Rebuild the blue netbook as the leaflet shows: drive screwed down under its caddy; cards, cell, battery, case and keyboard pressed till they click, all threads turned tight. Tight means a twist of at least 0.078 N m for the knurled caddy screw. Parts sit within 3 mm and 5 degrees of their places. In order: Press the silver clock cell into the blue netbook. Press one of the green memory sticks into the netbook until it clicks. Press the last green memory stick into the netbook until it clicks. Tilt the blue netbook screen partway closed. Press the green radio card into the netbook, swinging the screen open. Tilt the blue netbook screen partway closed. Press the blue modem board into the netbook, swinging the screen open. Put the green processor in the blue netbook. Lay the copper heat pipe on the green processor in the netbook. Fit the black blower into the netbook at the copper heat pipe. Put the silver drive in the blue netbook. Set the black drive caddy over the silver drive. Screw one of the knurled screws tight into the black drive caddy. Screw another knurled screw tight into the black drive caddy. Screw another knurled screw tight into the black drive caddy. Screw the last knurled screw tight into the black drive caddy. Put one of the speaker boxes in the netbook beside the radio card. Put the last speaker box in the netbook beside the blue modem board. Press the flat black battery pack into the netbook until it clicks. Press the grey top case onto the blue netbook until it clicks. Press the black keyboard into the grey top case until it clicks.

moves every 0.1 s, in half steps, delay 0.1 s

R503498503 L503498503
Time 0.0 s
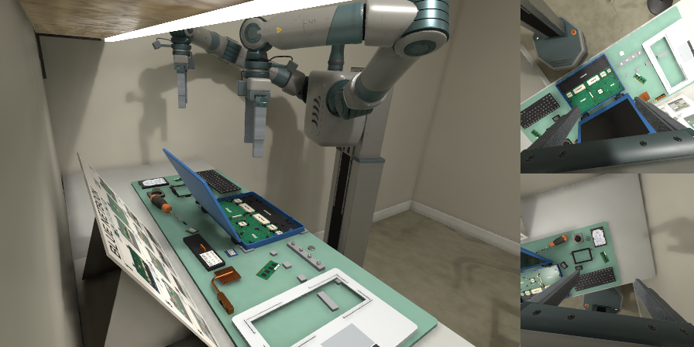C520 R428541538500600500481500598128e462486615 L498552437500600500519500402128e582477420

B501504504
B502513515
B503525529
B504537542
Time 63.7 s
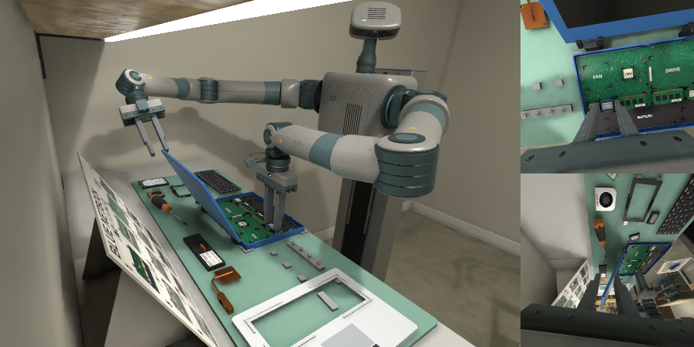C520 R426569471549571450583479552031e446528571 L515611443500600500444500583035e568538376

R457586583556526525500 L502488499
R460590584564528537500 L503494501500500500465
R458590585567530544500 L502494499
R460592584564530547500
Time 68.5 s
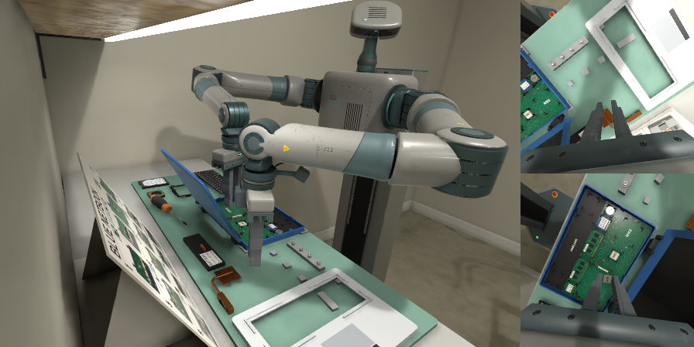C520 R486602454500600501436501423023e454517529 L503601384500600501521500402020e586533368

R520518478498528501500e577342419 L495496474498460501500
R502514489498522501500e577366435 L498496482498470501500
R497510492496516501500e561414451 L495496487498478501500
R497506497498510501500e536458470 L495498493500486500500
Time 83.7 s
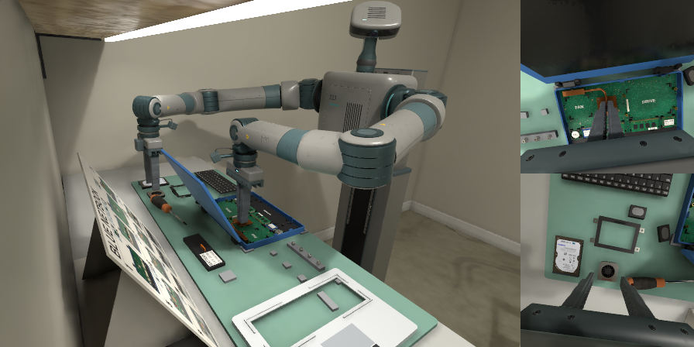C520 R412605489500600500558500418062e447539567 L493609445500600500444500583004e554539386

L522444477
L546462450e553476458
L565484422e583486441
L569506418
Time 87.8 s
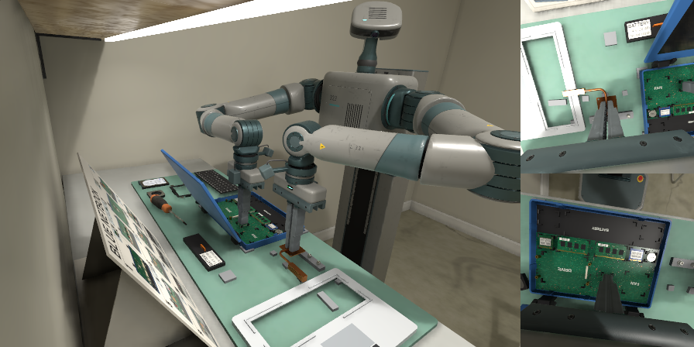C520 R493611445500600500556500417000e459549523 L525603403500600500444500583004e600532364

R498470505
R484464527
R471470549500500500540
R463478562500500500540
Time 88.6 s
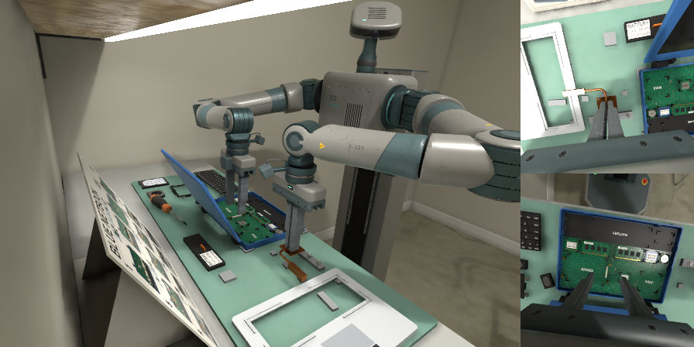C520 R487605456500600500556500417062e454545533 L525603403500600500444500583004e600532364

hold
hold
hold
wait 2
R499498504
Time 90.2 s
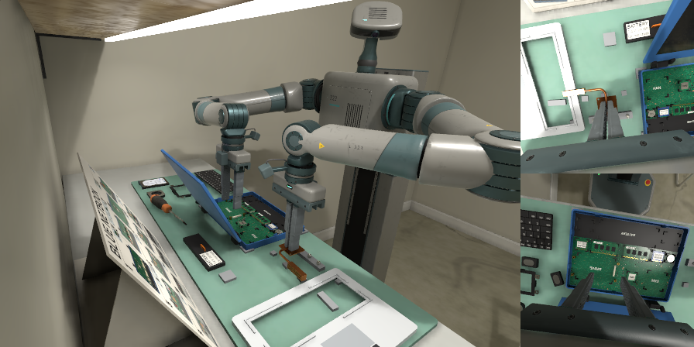C520 R482602461499600500557500418062e451543540 L525603404500600500444500583004e599532364

R395494603500496500500 L422480604
R387498595 L409488621
R382498586500498500500 L405496627e355504564
R375498572500498500500 L406504629e358502574
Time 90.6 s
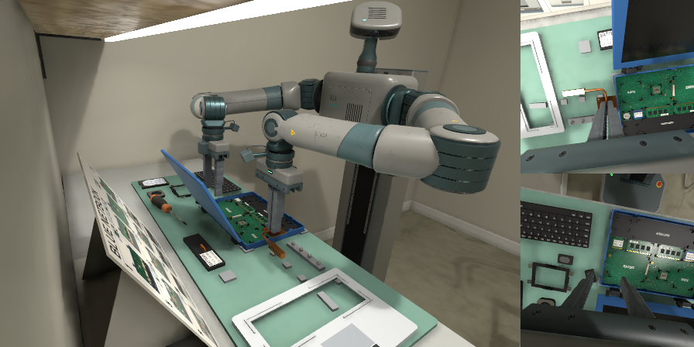C520 R464601477500600500558500419062e447542561 L513600420501600500444501583004e581532370

R370498559 L410514623
R364498540 L427524600
R359498527 L448530569
R358502512501502502500 L473524537
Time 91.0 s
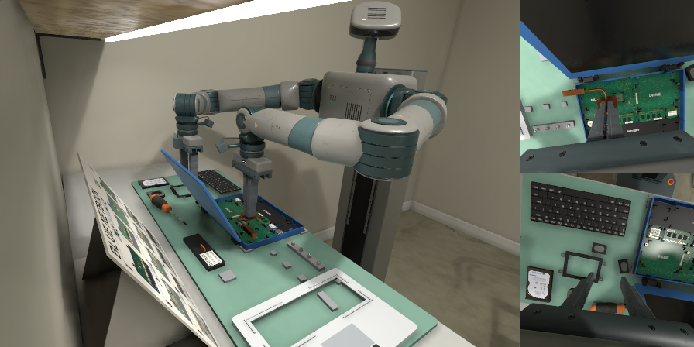C520 R441601488501600499559499419062e447540573 L497602441501600499444501583004e558533382

R363508504
R389516499
R420520497 L502498499501500502500
R458516496 L502498499
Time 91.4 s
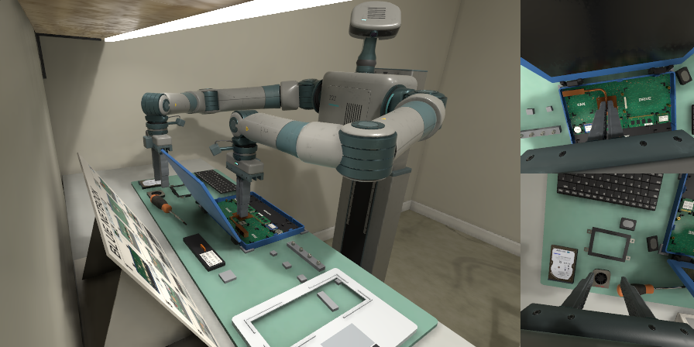C520 R417603490502600500558499419062e447539570 L493605445500600500444500583004e553535386

hold
R497500499
hold
hold
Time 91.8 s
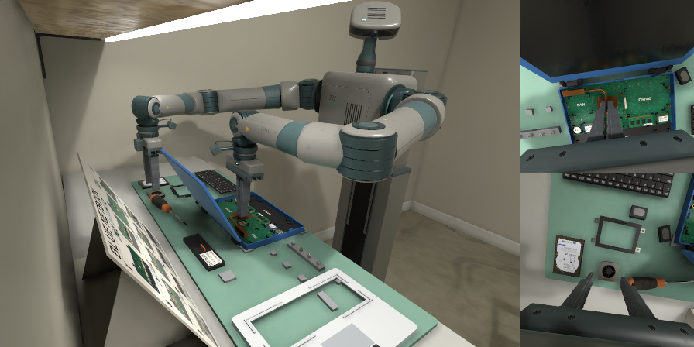C520 R412605490501600500558499419062e447539568 L493605445500600500444500583004e553535386

hold
R504498499
R505496496 L504498499
R506496494 L505498496
hold
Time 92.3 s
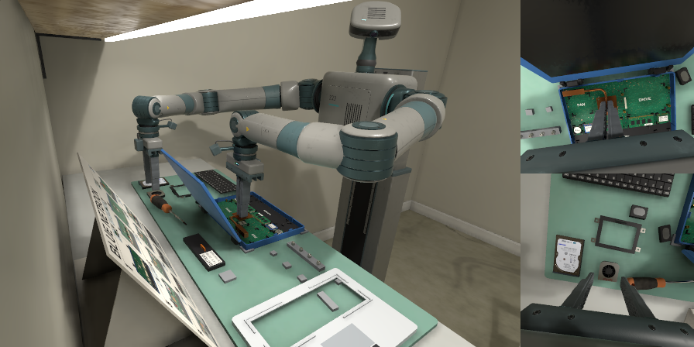C520 R412605490500600500558500419062e447539568 L493605445500600500444500583004e553535386

hold
hold
hold
R503516501 L503512501
R503534501 L503526501
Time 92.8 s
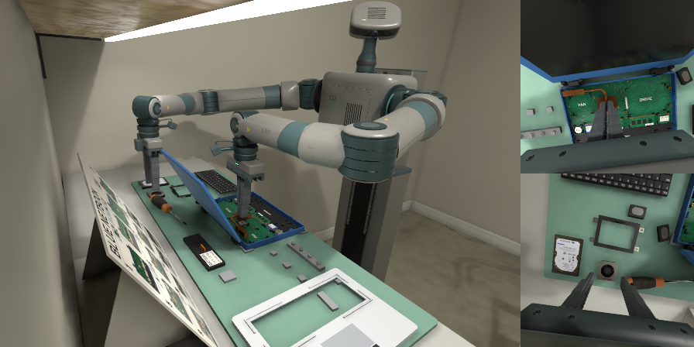C520 R412605489500600500558500419062e447539567 L493605445500600500444500583004e554535385

R503544501 L503534501
R503542501 L502528499
R503526501501502502500 L502516499
hold
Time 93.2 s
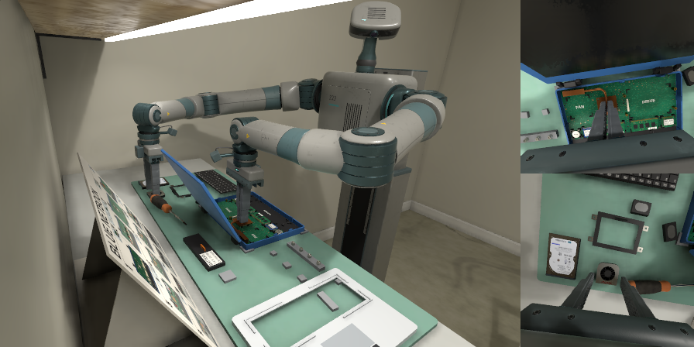C520 R412611489500600500559500419062e447543567 L493610445500600500444500583004e554538386

L502500499
R504498499500500500500
hold
R502498499500500500460
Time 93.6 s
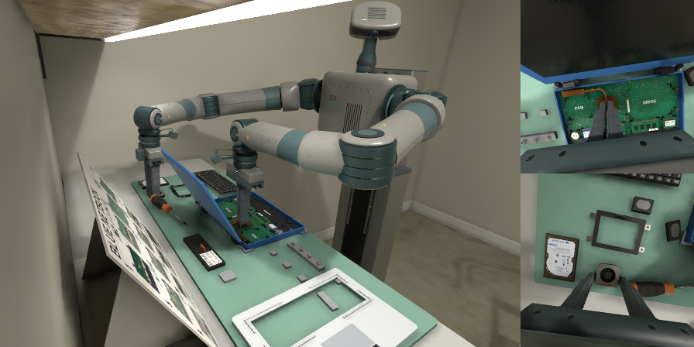C520 R412613489500600500558500418062e447543567 L493611445500600500444500583004e554539386

R503498501500500500460
R503498501500500500490
R503498501500500500490
R502498499500500500490
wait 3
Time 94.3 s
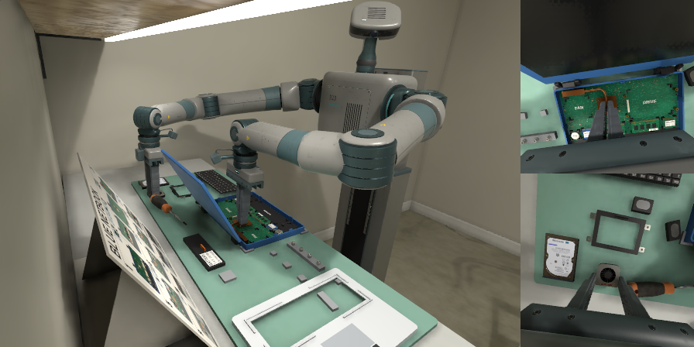C520 R412613489500600500558500418051e448543567 L493611445500600500444500583004e554539386

hold
R502474499 L502500499500500500512
R504452501 L502496499
R515434501 L504480499
R535434502e496464512 L507458495500494500500
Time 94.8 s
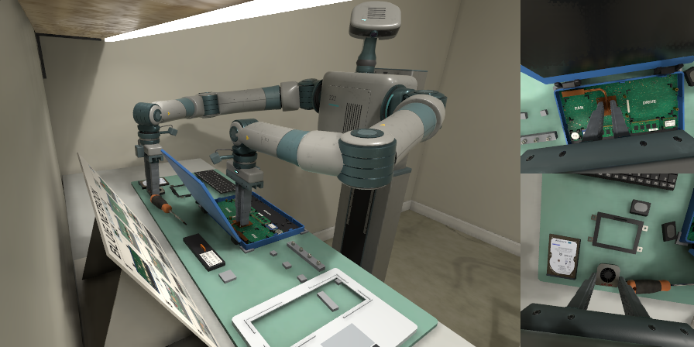C520 R412609489500600500558500418051e447542567 L493611445500600500444500583016e554539386

R575444503e497472520 L523444481500466500500
R613458502e499486528 L544444461500434500500
R642474494 L562456442500404500500
R653486484 L573468431500386500504
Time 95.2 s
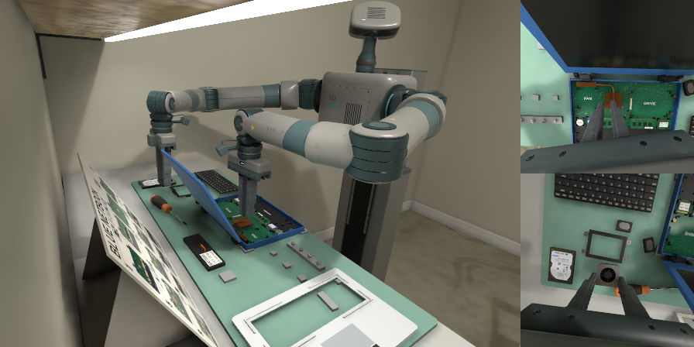C520 R425600490499600500558500418051e447537572 L497602441500600500426500567016e557535383

R654496467501502497500 L578480428500376500500
R648500450 L579486425500374500500e591494451
R640500429 L578488426500372500500e594496454
R632500413 L579488425502374499500e601492456
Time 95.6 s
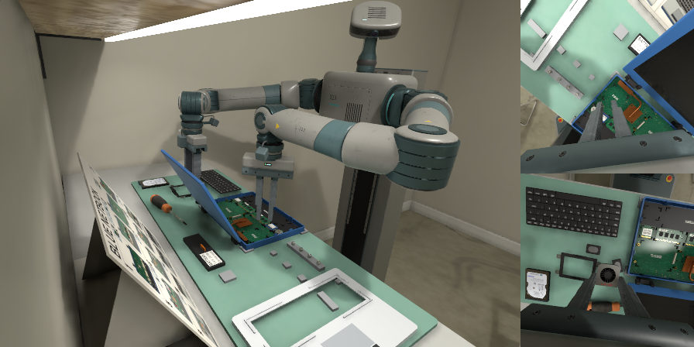C520 R451599483499600500557501418051e447539570 L510599428499600500400499500020e572534373

R621498400 L580490427502374499500
R612498392 L579488425501374497500
R605496384 L578488428501372497500
R600498382 L578488428499372498500
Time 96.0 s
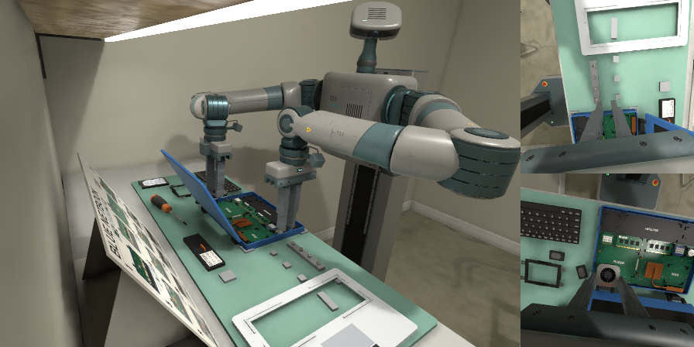C520 R471599466500600501557501418051e449541550 L524597415499600500428500431020e591532366

R597498379 L578488428499372498500
R595500379 L578488428499374498500e603492487
R593510380498502501500 L576488428500374500500e605486490
R588520388 L573488431500380500500
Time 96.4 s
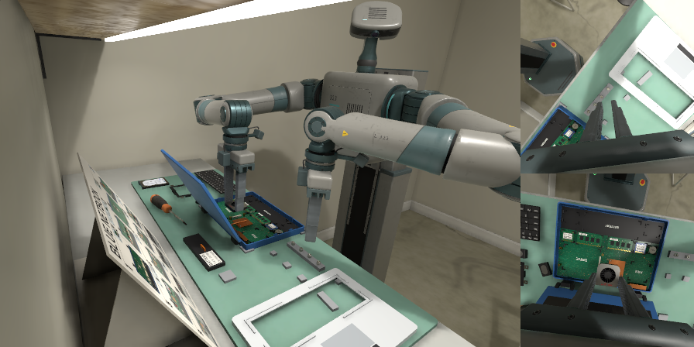C520 R488599445500600501557501418051e456541526 L537595402500600500496500400020e610532362

R570534411 L563490444500398500500
R549536440 L547490458499422498500
R523528470 L528492477499454498500
R507514491
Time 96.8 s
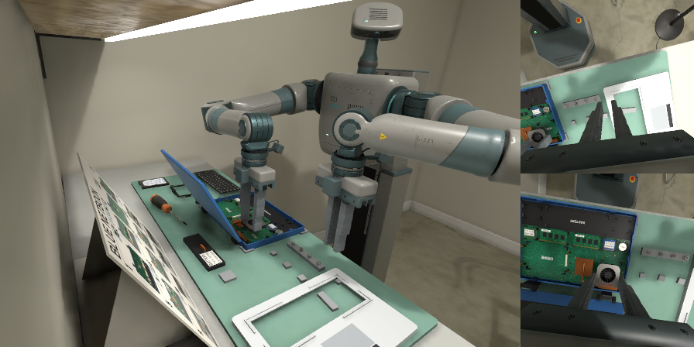C520 R500605430499600501556501417051e466544508 L548594392499600500552500415020e626530362

hold
hold
hold
hold
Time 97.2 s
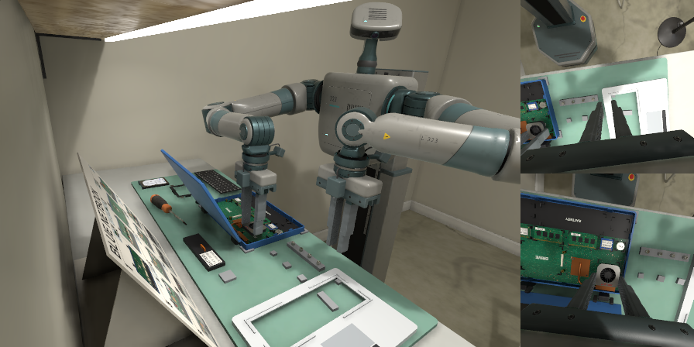C520 R500606429499600500556500417051e467545507 L548593392500600500556500417020e628530362

hold
R499498504 L499498504
R498500507 L498498507
hold
hold
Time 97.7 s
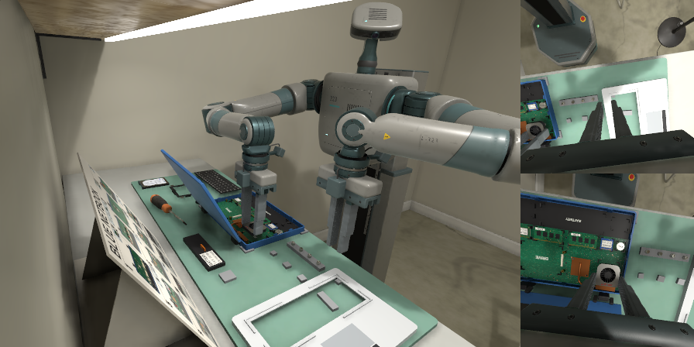C520 R500606429499600500556500417051e467545507 L548594392500600500556500417020e627530362

hold
hold
R501510504
R501524504
R499530504
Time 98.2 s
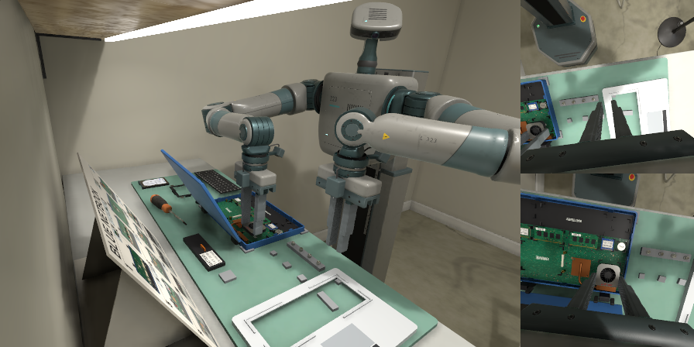C520 R500607429499600500556500417051e467545507 L548594392500600500556500417020e627530362

R499526503
hold
hold
hold
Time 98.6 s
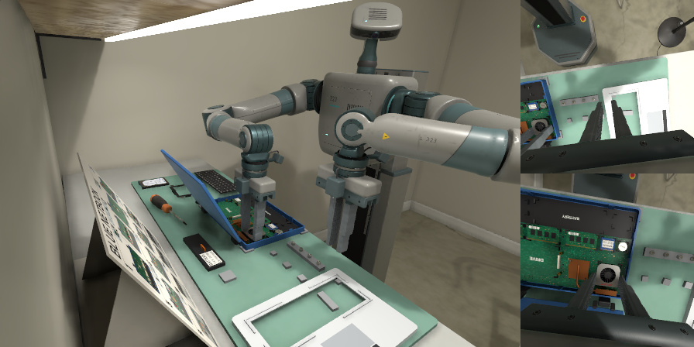C520 R500611429499600500556500417051e467548508 L548594392500600500556500417020e627530362

hold
hold
R499498504500500500510
R499498504500500500505
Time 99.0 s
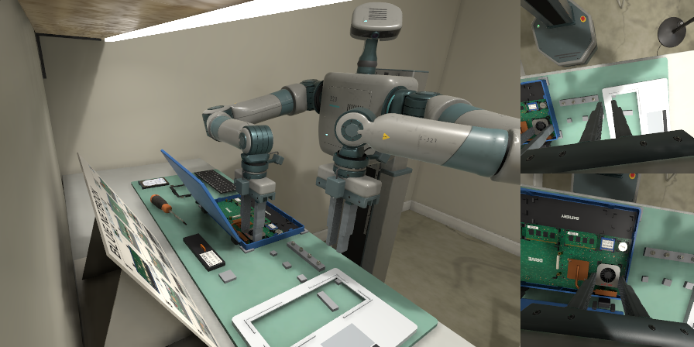C520 R500612429500600500556500417051e467548508 L548594392500600500556500417020e627530362

hold
R503498501
R503494501
R501476502
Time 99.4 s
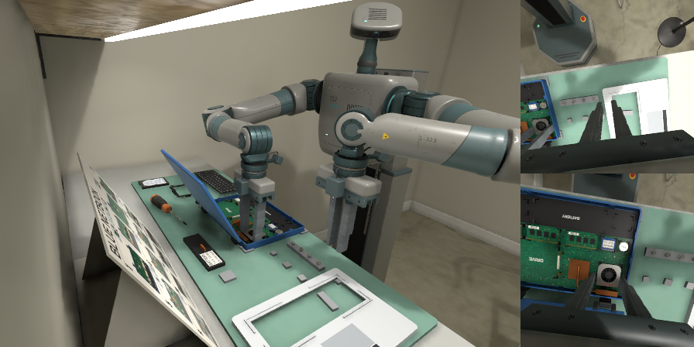C520 R500612430500600500556500417056e467548508 L548594392500600500556500417020e627530362

R496456508
R482444534
R465444568
R445458602500502500500
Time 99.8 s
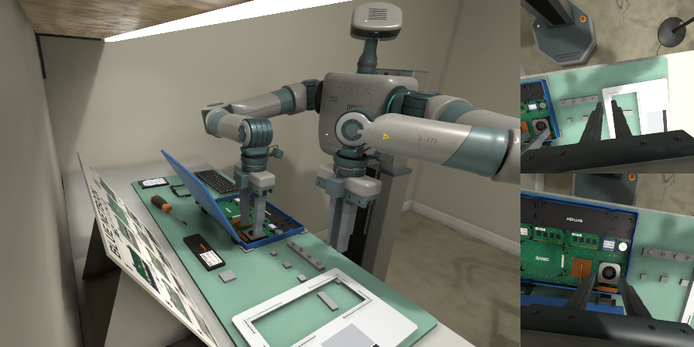C520 R498605432500600500556500417056e464544512 L548594392500600500556500417020e627530362

R432472624500506500540
R425486635500512500540
R421494636502516499536
R417498636501522497500
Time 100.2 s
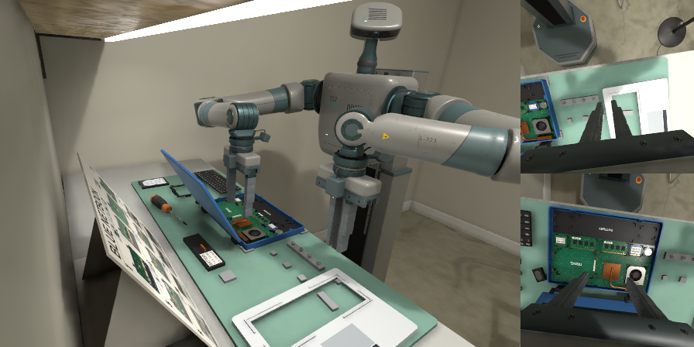C520 R488600450499600499554500416096e455543528 L548594392500600500556500417020e627530362

R412498633501530497500e465494646
R408500630502538499500
R405500627502544499500
R399500623502554499500
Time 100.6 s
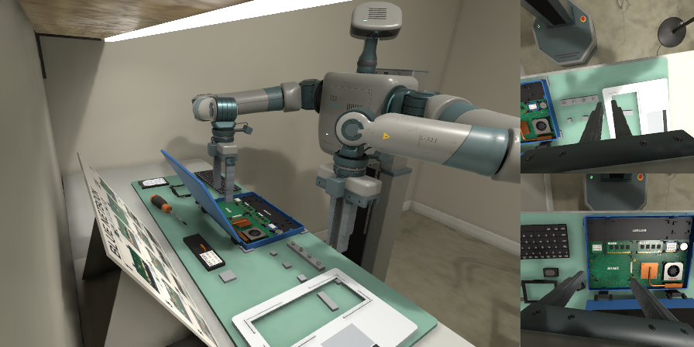C520 R473600472500600499539499408110e448542553 L548593392500600500556500417020e627529362

R391498617502562499500
R383498607502570499500
R378498599500574500500
R373498590501580502500
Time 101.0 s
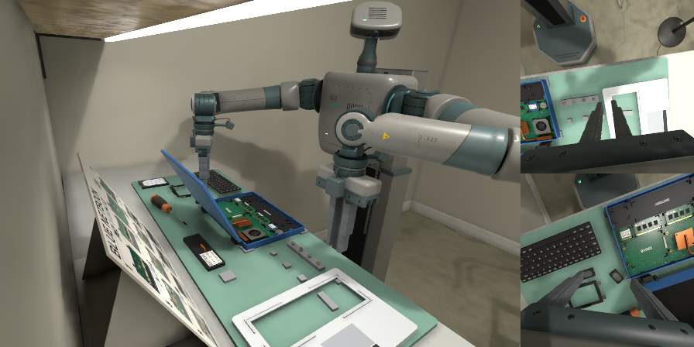C520 R454600492500600500505500400110e447542577 L548594392500600500556500417020e628529362

R366498582501582502500
R360498573501584502500
R358500565501582502500e504490522
R358508559501580502500e499490504
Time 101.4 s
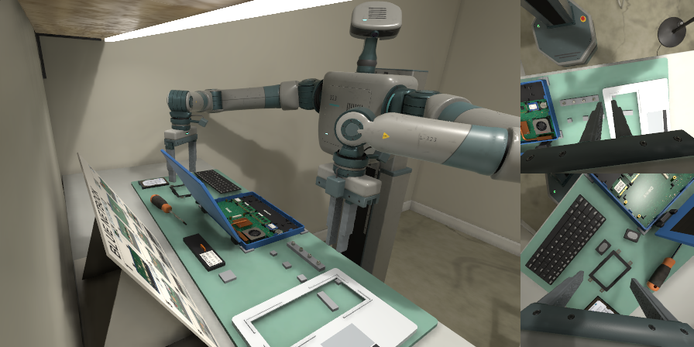C520 R431600507501600500457500410110e449541590 L548593392500600500556500417020e627529362

R363518551501574502500
R391532539501558502500
R424538525501538502500
R460530512501520504500
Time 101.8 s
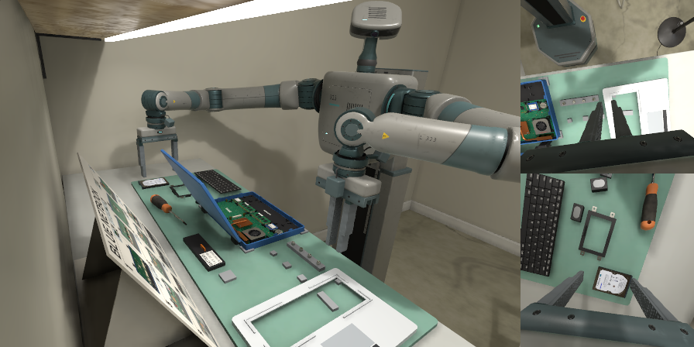C520 R408603516501600500422501437110e449540590 L548594392500600500556500417020e627529362

hold
hold
hold
hold
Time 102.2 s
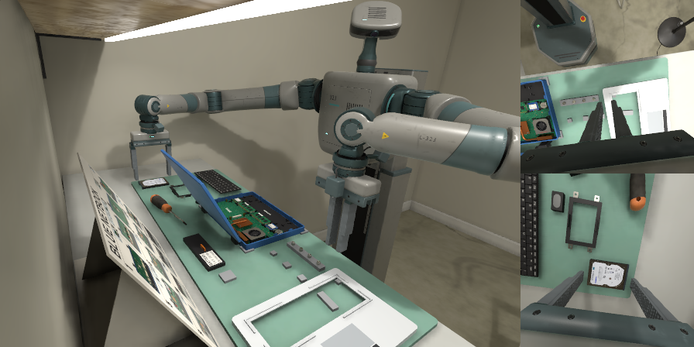C520 R403607517500600500417500444110e449541589 L548593392500600500556500417020e627529362

hold
hold
R502498499
hold
R502498499
R502498499
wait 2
